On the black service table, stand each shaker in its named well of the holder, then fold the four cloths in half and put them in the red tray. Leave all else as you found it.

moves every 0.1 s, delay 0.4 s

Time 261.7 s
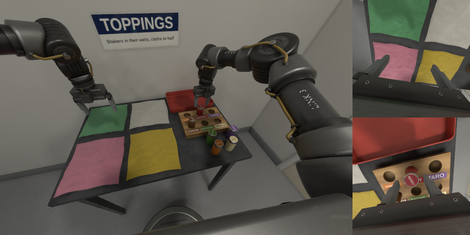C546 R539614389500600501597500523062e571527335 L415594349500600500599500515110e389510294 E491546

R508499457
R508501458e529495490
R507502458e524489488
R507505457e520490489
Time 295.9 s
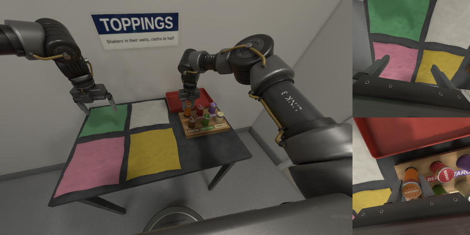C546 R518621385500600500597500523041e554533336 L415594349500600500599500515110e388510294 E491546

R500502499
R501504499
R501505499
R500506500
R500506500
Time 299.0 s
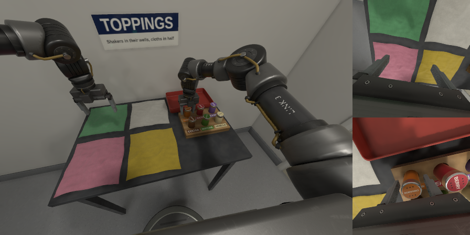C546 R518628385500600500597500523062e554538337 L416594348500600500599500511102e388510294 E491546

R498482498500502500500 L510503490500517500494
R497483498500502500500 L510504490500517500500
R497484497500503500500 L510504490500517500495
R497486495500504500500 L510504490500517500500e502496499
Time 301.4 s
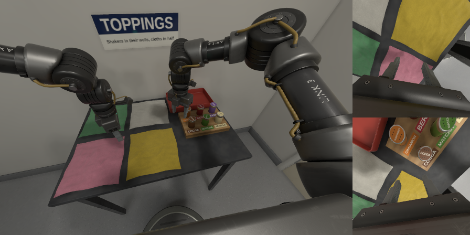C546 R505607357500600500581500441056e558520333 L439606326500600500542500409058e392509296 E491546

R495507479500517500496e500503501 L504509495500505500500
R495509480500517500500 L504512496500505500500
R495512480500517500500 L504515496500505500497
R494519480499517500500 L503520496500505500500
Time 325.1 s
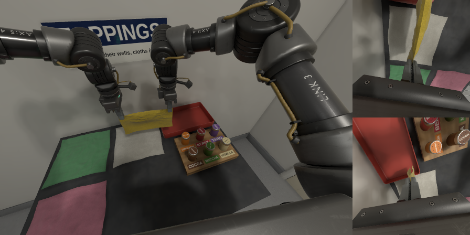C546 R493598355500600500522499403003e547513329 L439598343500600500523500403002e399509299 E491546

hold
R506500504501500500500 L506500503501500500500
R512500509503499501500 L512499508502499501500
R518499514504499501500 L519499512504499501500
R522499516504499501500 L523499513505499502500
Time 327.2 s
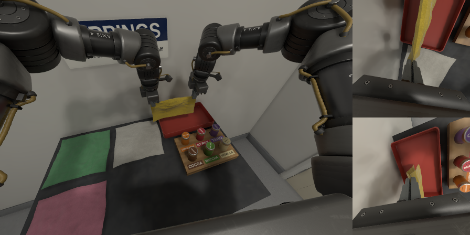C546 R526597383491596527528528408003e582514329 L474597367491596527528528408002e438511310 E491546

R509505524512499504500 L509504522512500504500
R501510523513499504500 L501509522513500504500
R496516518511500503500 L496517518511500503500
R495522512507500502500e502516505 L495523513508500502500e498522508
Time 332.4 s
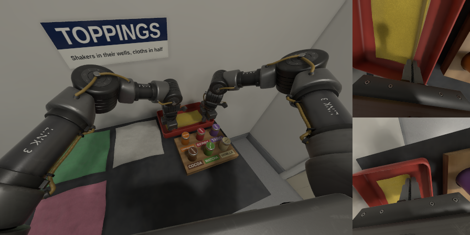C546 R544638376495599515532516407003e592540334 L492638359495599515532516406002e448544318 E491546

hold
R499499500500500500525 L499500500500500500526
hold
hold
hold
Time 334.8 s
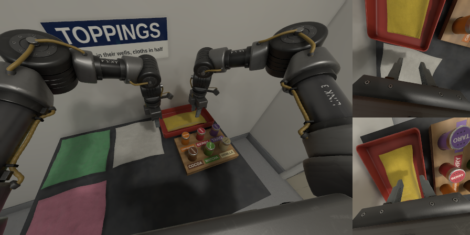C546 R524616369499600504532504405044e572526335 L471616351499600505532505405043e423526314 E491546

R465502487499500500503 L464501488498500500503e466498488
R465503488 L465502488e467499487
R466504488499500500505 L466504488499500500505e469500487
R466507488 L466507488499500500500e470503487
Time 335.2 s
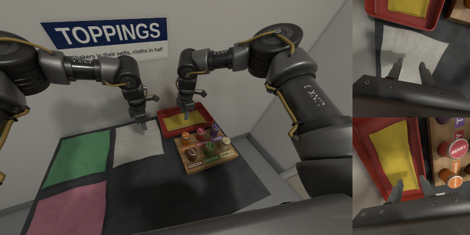C546 R508616364499600503532503405044e559527335 L456617346499600504532504405043e408525310 E491546

R467510488 L466510489e471506487
R468514489499500500500 L468515489499500500500e474509488
R470518490 L470519490
R474524491 L474524492499500500500
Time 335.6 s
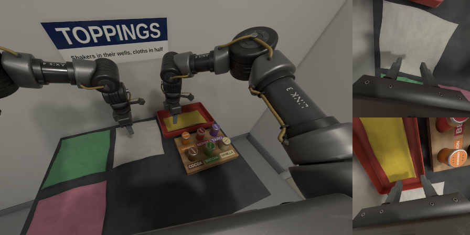C546 R491619358500600501532501405049e545529334 L439618340499600502532502405048e394525305 E491546

R480529493500500500500 L479528493
R486530495 L486530495
R491528497 L492528497
R496522499 L496522499
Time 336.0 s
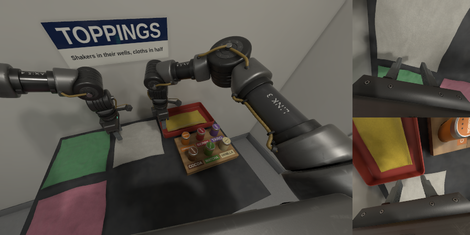C546 R478626353500600500532500405049e533536332 L426626336500600501532501405048e384530300 E491546

R500515499 L499514499
R500507500 L500507499
hold
R500499500
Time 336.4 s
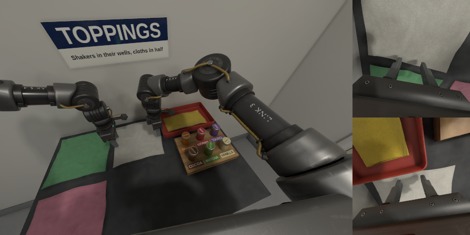C546 R474637351500600500532500405049e527545331 L421637335500600500532500405048e381539300 E491546

hold
hold
hold
R500500500 L500500500
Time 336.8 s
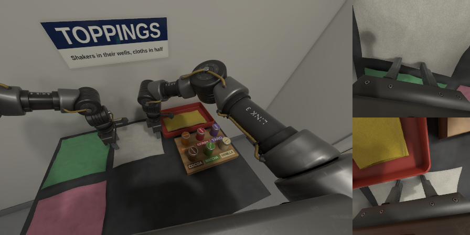C546 R474640352500600500532500405049e527546331 L421640334500600500532500405048e381540300 E491546

R500502500 L500501500
R500503499 L500503500
R500503499 L500503500
R500502500 L501503500
R501503500 L501502500
R501503500 L500502500
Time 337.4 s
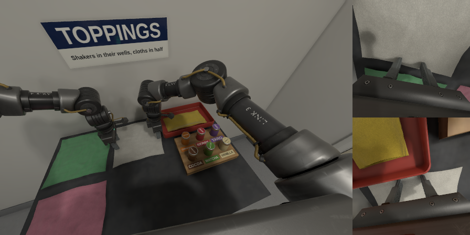C546 R474641352500600500532500405049e527547331 L421641335500600500532500405048e381541300 E491546

R500503500 L500503500
L500503500
R500503500
hold
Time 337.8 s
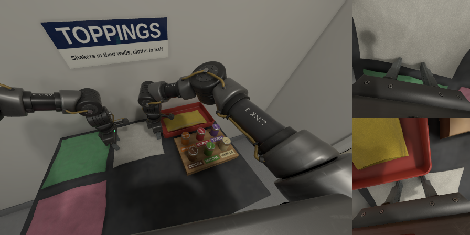C546 R474642352500600500532500405049e527547331 L421642335500600500532500405048e381541301 E491546

L500504500
L500503500
hold
hold
hold
R500504500500500500492 L500503500500500500492
R500503500
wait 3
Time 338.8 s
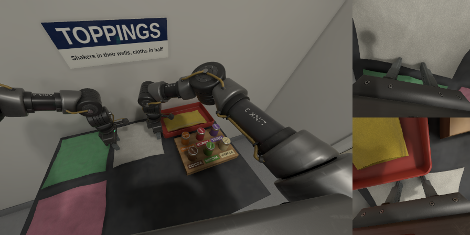C546 R474642352500600500532500405049e526548331 L421642335500600500532500405048e381541301 E491546

hold
R500504500500500500490 L500503501500500500490
R500503500
hold
hold
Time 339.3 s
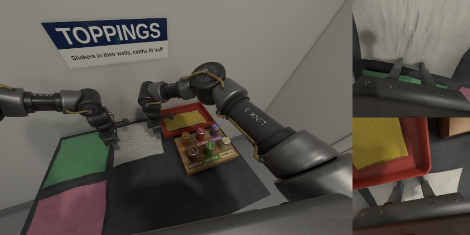C546 R474642352500600500532500405035e526548331 L421642335500600500532500405035e381542301 E491546

R500503501500500500490 L499503501500500500490
hold
R500504501
hold
R500503501500500500490 L499503501500500500490
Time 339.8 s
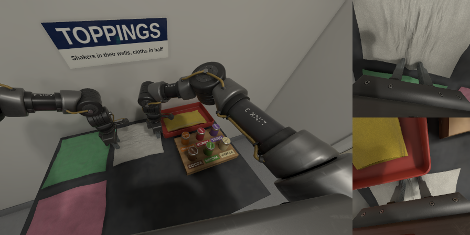C546 R474642352500600500532500405026e526548331 L421642335500600500532500405026e381542301 E491546

hold
hold
hold
R500504501500500500493 L500503500500500500493
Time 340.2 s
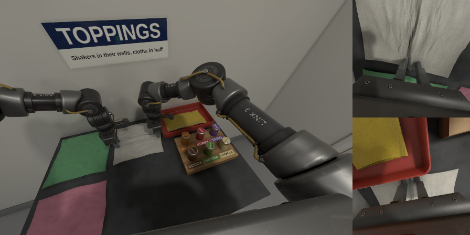C546 R474642352500600500532500405014e526548331 L421642335500600500532500405014e381542301 E491546

R500504501500500500493 L500503500500500500493
R501503500
hold
hold
R500503501500500499495
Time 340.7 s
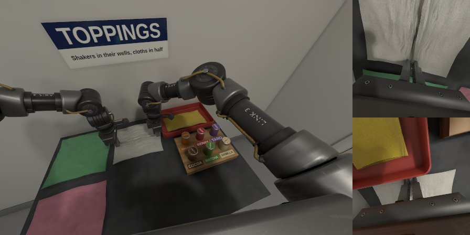C546 R474642352500600500532500405006e526548331 L421642335500600500532500405006e381542301 E491546

hold
hold
R500504501
hold
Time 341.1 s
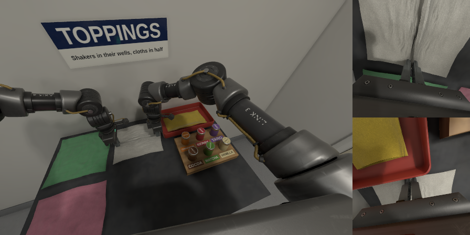C546 R474642352500600500532500405005e526548331 L421642335500600500532500405006e381541301 E491546

R500503501
hold
L499504500
hold
L500503500
hold
R500504501
hold
R500503501
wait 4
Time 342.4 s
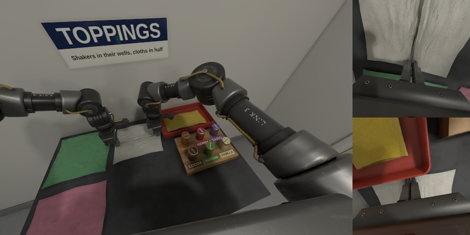C546 R474642352500600500532500405003e526548331 L421642335500600500532500405006e381542301 E491546

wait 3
R500504501
hold
R500503501
L499504500
hold
L499503500
hold
R500504501
hold
R500503501
hold
L500504500
hold
hold
L499503500
R500504501
hold
R500503501
hold
hold
L500504500
hold
L499503500
R500504501
hold
hold
R500503501
R500502501 L500501500
R500501501 L500500500
R500499501 L500499500500500500495
R500498501 L500497500
R500496500 L500496500
R500494499 L500495500
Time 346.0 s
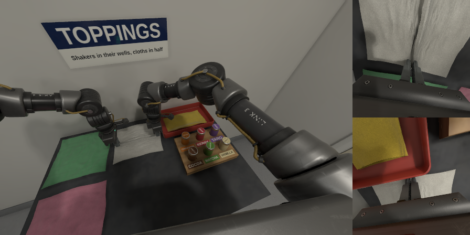C546 R474642351500600500532500405003e526547331 L421641335500600500532500405005e381541301 E491546

R500493500 L500493500
R500491500 L500491500
R501489500 L500489500
R501486500 L500486500
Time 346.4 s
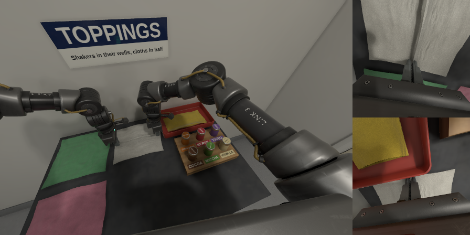C546 R474640351500600500532500405003e526546331 L421640334500600500532500405002e381540300 E491546

R501484500 L500483500
R500481500 L500481500
R500479500 L500479500
R500477500499500500500 L500477499
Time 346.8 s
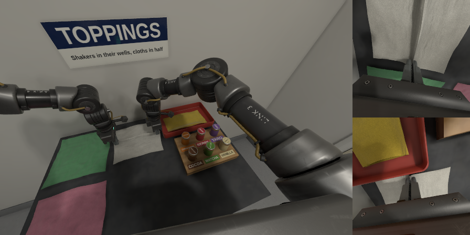C546 R474636351500600500532500405003e527543331 L421636335500600500532500405002e380537299 E491546

R500475500 L500475499e500482495
R501474500 L500475500e501481495
R501474500e501477495 L500474500
R500474500e500475493 L500474500
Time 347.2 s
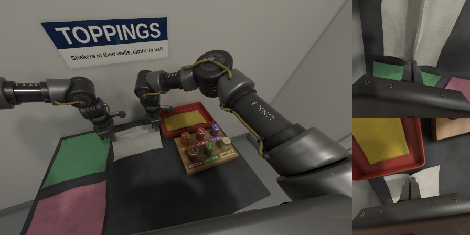C546 R474626352500600500532500405003e528537330 L421626334500600500532500405002e380532297 E491546

R500474499e500477493 L500474500
R500475499e501481494 L500475500
R500476500e501483494 L500476500e504480493
R500478501e500482493 L501478500e506477493
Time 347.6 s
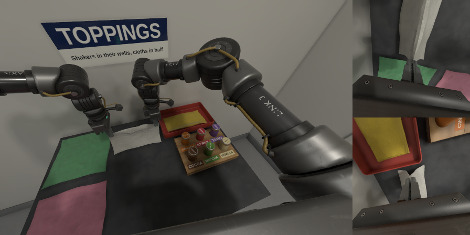C546 R474617352500600500532500405003e529528328 L421616334500600500532500405002e380524295 E491546

R501481500e499482492 L500481499e505481494
R500485500e499486493 L500484500
R500489500 L500489500
L500494500
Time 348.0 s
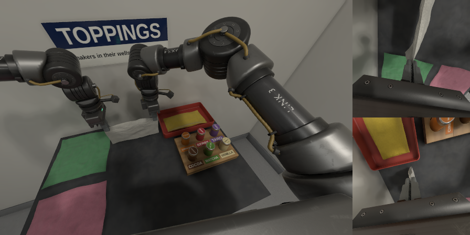C546 R474605352500600500532500405003e529520326 L421605334500600500532500405002e381516292 E491546

R500499500
hold
hold
hold
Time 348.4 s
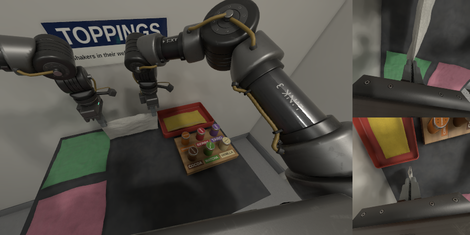C546 R474600352500600500532500405003e528516324 L421600334500600500532500405002e382512291 E491546

hold
hold
hold
L500500500
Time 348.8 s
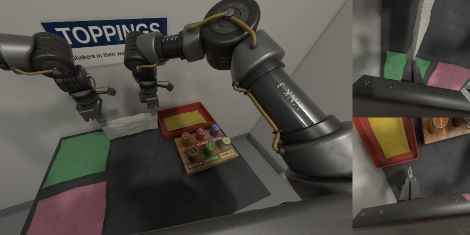C546 R474600352500600500532499405003e528516324 L421599334500600500532500405002e382512290 E491546

hold
hold
hold
hold
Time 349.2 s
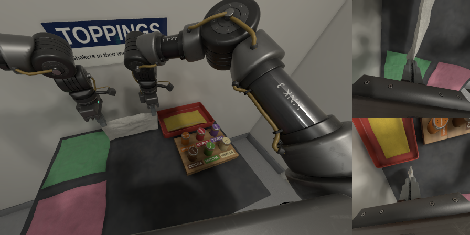C546 R474600352500600500532499405003e528516324 L421600334500600500532500405002e382512290 E491546

hold
hold
hold
hold
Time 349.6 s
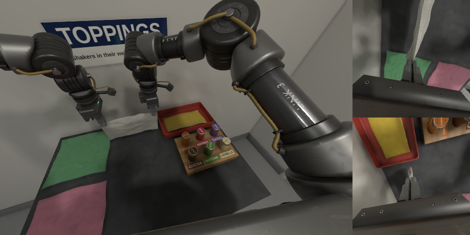C546 R474600352500600500532499405003e528516324 L421600334500600500532500405002e382512291 E491546

hold
hold
hold
hold
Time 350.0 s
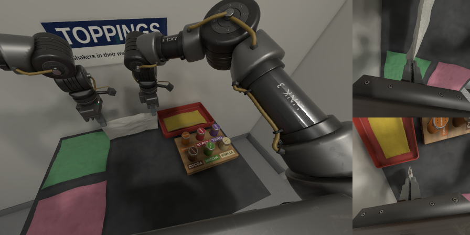C546 R474600352500600500532499405003e528516324 L421600334500600500532500405002e382512291 E491546

R507499504501500500500 L507499504
R515498508502500501500 L514499508501500501500
R522498512502500501500 L521498512503500501500
R526498514503500501500 L526498514503500501500
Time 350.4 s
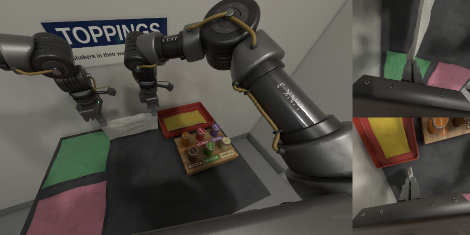C546 R474600352500600500532499405003e528516324 L421600334500600500532500405002e382512291 E491546

R527497515503500501500 L527498514503500501500
R526497515503500501500 L526498515503500501500
R526497515503500501500 L526497515504500501500
R526497515503500501500 L526497515504500501500
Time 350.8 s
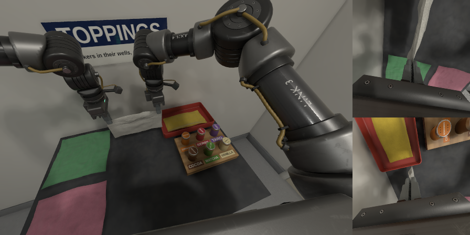C546 R482599356499600503532503405003e537514326 L429599339499600503532503405002e389512295 E491546

R526497515504500501500 L526498515503500501500e526496510
R526498515504500501500 L526498515503500501500
R526498515503500501500 L526498515504500501500
R526498515503500501500e523495500 L526498515504500501500
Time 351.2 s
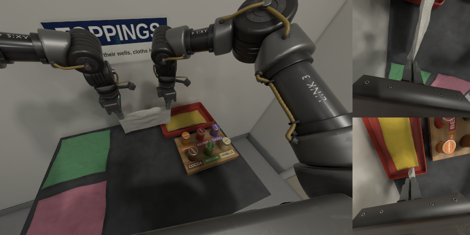C546 R495598364497600508532509406003e549513329 L442598347497600508532509406002e399511301 E491546

R526498515504500501500 L526498516504500501500
R526497516504500501500 L526498516504500501500
R526497516504500501500 L526498516504500501500
R526497516505500501500 L525498516505500501500
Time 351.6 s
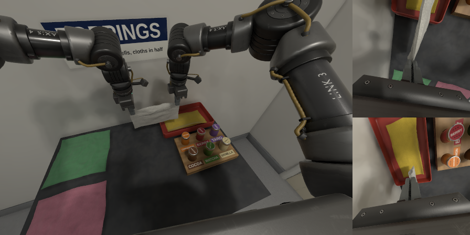C546 R505597370495599512532513406003e559512329 L452597352496599512532513406002e411511305 E491546

R526498517505500501500 L525498517505500502500
R525498517505500501500 L526498517505500502500
R525498517505500502500 L525498517505500502500
R525498517505500502500 L524498517505500501500
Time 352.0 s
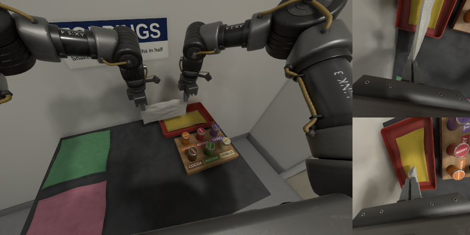C546 R516596377494598519531520407003e569511329 L463597359494598518532519407002e422512308 E491546

R525498518505500502500 L524498518506500501500e530502501
R523499519506500502500 L523499519507500502500
R522499521508500502500e520502496 L522499520508500503500
R520501522510500503500 L519501522509500503500
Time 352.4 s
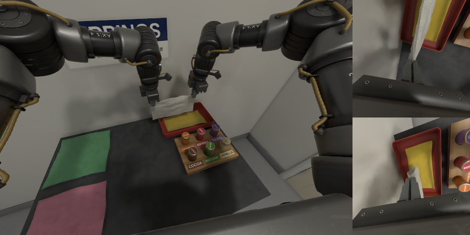C546 R527595384491596525531527409003e579513329 L474596367491596525531526409002e435513310 E491546

R510505523513500504500 L510506524513500504500
R500511523515500505500 L500511524515501505500
R495517520513501504500 L494518519513501504500
R494522515510501503500 L494523514510500503500
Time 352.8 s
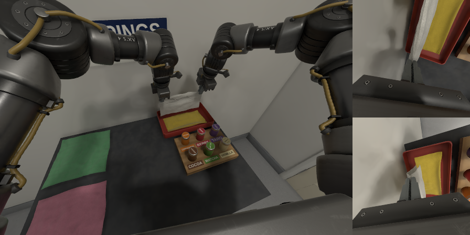C546 R536595393488592536530538413003e588514328 L483596376488593535530537412002e449516311 E491546

R496524509506500502500 L496525509506500502500e499523508
R499523505503500501500e506524506 L498523505503500501500e496525509
R500518502502500501500 L499518502502500501500e496521507
R500513501 L499512501e497514504
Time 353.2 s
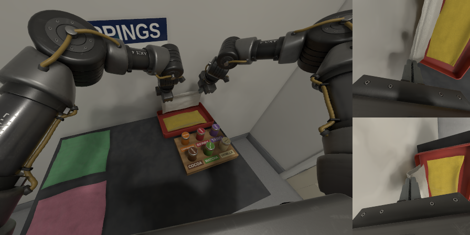C546 R535602402483584552527555421003e593522329 L483603385483584552527554421002e452522313 E491546

L499506499
R499501499 L499501499
hold
hold
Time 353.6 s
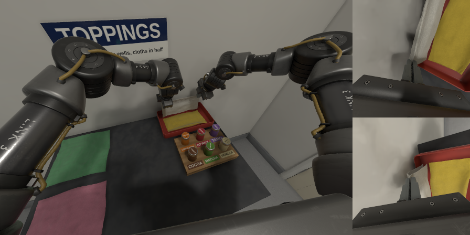C546 R535611403482582555526558423003e594530331 L482611386482582554526557422002e450531315 E491546

hold
hold
hold
hold
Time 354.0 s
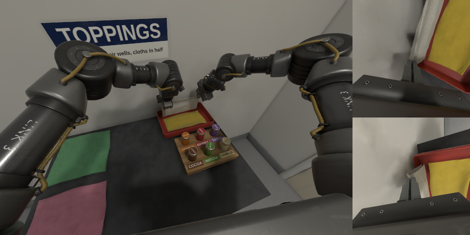C546 R535611403482582555526558423003e594530332 L482612386482582554526557422002e450531316 E491546

hold
hold
hold
hold
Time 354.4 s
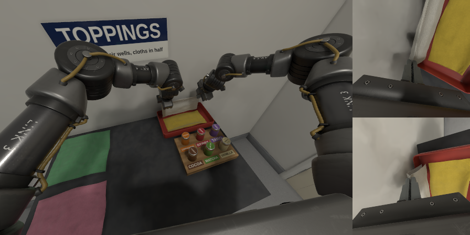C546 R535611403482582555526558423003e594530332 L482612386482582554526557422002e450531316 E491546

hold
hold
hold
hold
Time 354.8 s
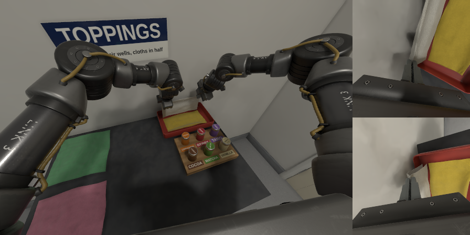C546 R535611403482582555526558423003e594530332 L482612386482582554526557422002e450531316 E491546

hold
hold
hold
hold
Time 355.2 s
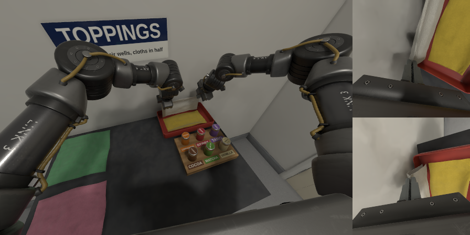C546 R535611403482582555526558423003e594530332 L482612386482582554526557422002e450531316 E491546

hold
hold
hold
L500500499
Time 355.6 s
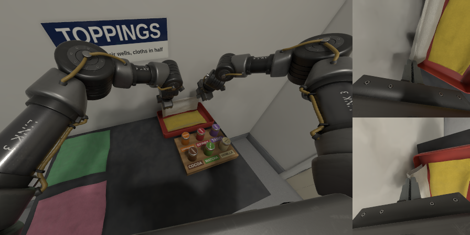C546 R535611403482582555526558423003e594530332 L482612386482582554526557422002e450531316 E491546

R501503498499500500500 L501503497499500500500
R502506495498500499500 L501506495498500499500
R503508491497500499500 L503508492497500499500
R503509488495500498500 L504508488496500498500
R504509486495500498500 L504508486495500498500
R504508486495500498500 L504508485494500498500
R505508486494500498500 L505508486494500498500
